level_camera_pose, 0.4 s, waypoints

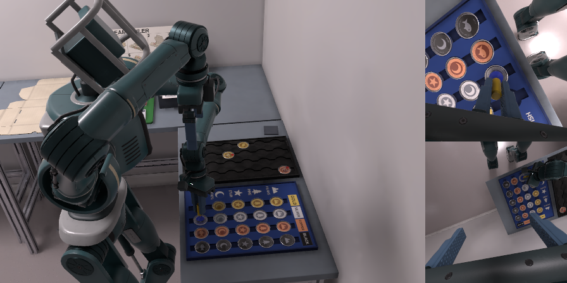R -57 541 760, 0 100 0, 8 0 100, 110. L -78 1006 958, 3 97 -22, -77 17 61, 15. Base. Camera 1059, -2 61 79, 100 4 0
R486635440500600500508500600110 L480752489503597478423517561015 B500500500

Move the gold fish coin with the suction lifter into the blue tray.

L480750490503598478423516561000
